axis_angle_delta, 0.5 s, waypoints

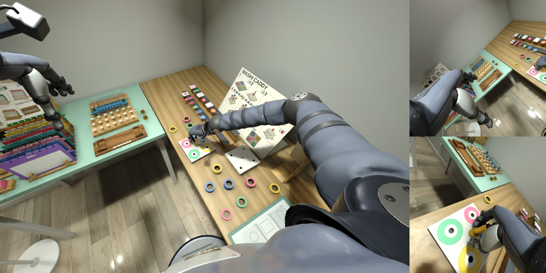R 599 -154 42, 0 0 -100, 81 59 0, 27, tips 15 25 124, 24 68 125, 6 68 125, -10 40 66, -21 39 60. L 474 173 496, 0 0 -100, -100 0 0, 96, tips 15 12 123, 21 -106 124, 4 -106 125, -13 -107 122, -28 -104 102. Base. Head -20 52. Camera 121 -26 728, 58 -21 -79, -34 -94 0

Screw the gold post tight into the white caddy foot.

right position: 0.0 0.0 0.0; rotation: -0.09 0.35 -0.93 0.2; gripper: 1.8; thumb: 0.0 -0.1 0.0; index: 0.0 -1.0 0.1; middle: 0.0 -1.0 0.0; ring: 0.0 0.0 0.0; little: 0.0 0.0 0.0
base: 0.0 0.0 0.0
head: 0.1 0.0
